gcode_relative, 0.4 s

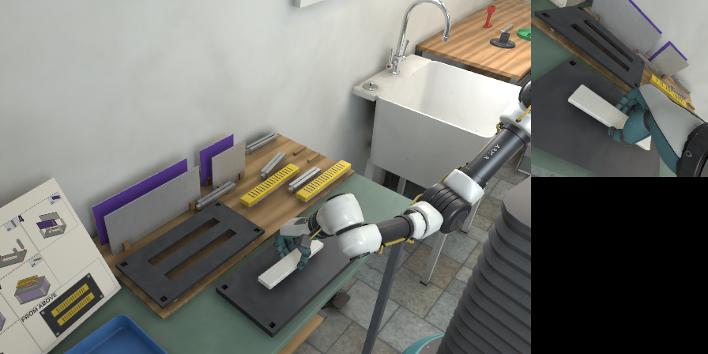R 571 -392 913, 2 2 -100, 19 -98 -2, 35, tips 16 21 124, 21 71 125, 4 71 125, -13 71 121, -28 67 109. Base. Camera 1127 173 1742, -51 -62 -60, -79 61 4

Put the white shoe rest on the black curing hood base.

G91 G1 X0.0 Y-0.6 Z-3.6 A-0.4 B0.6 C1.0 S20.7
